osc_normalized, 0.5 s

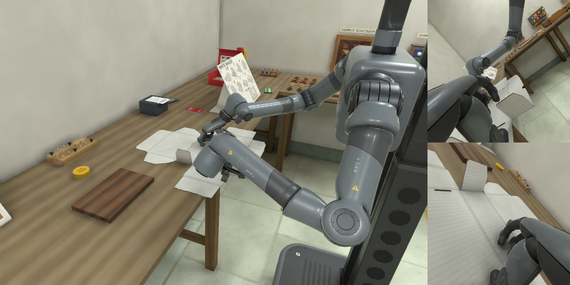R 600 -76 782, 1 1 -100, 89 46 1, 27, tips 17 16 107, 27 76 109, 6 44 75, -13 40 67. L 431 171 856, 4 -44 -90, -7 90 -44, 30, tips 17 -14 108, 27 -78 109, 6 -44 75, -13 -40 67. Base. Camera 181 955 1395, 32 -82 -47, -93 -38 2

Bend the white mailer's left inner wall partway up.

[0.000, 0.000, 0.000, 0.000, 0.000, 0.000, 0.40, 0.000, 0.000, 0.000, 0.000, 0.000, 0.000, 0.000, 0.000, 0.000, 0.000, 0.000, 0.000, 0.070, 0.295, -0.119, -0.043, -0.013, 0.509, 0.37, 0.000, 0.000, 0.000, 0.000, 0.000, 0.000, 0.000, 0.000, 0.000, 0.000, 0.000, 0.000, 0.000, 0.000, 0.000]
